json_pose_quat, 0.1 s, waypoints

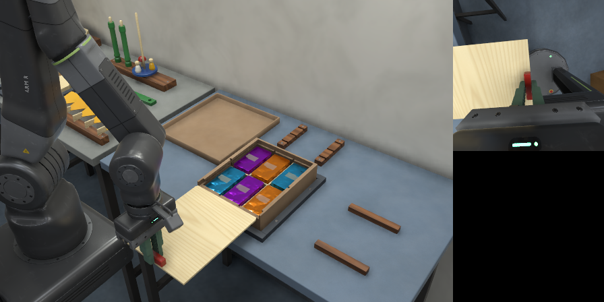R 134 -242 71, -1 0 -100, -100 3 1, 12. Base. Camera -235 -764 768, 61 53 -59, 63 -77 -4
{"arm": {"position": [0.134, -0.242, 0.071], "rotation": [0.002, 0.697, -0.717, -0.002], "gripper": 0.012}, "base": [0.000, 0.000, 0.000]}

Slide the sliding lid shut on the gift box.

{"arm": {"position": [0.136, -0.242, 0.072], "rotation": [0.000, 0.698, -0.716, -0.001], "gripper": 0.000}}
